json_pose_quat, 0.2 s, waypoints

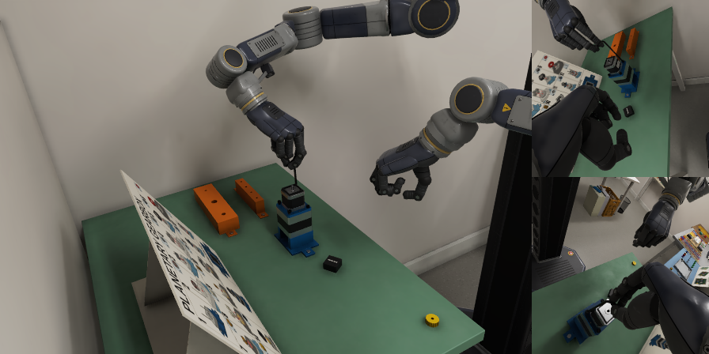R 474 -189 202, -7 0 -100, -49 87 4, 0, tips 15 38 124, 24 52 125, 7 54 125, -10 42 58, -22 41 53. L 358 17 172, 0 0 -100, -58 82 0, 7, tips 17 -32 106, 18 -63 108, 7 -43 74, -10 -40 66, -21 -39 59. Base. Camera 845 538 607, -35 -81 -47, -90 44 -9
{"right": {"position": [0.474, -0.189, 0.202], "rotation": [0.035, 0.252, -0.967, -0.010], "gripper": 0.000, "thumb": [0.015, 0.038, 0.124], "index": [0.024, 0.052, 0.125], "middle": [0.007, 0.054, 0.125], "ring": [-0.010, 0.042, 0.058], "little": [-0.022, 0.041, 0.053]}, "left": {"position": [0.358, 0.017, 0.172], "rotation": [0.000, -0.302, 0.953, -0.001], "gripper": 0.007, "thumb": [0.017, -0.032, 0.106], "index": [0.018, -0.063, 0.108], "middle": [0.007, -0.043, 0.074], "ring": [-0.010, -0.040, 0.066], "little": [-0.021, -0.039, 0.059]}, "base": [0.000, 0.000, 0.000]}

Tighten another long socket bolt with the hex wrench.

{"right": {"position": [0.473, -0.189, 0.203], "thumb": [0.016, 0.046, 0.122], "index": [0.023, 0.049, 0.124], "middle": [0.006, 0.051, 0.123], "little": [-0.021, 0.042, 0.053]}, "left": {"index": [0.018, -0.062, 0.108], "little": [-0.021, -0.039, 0.058]}}
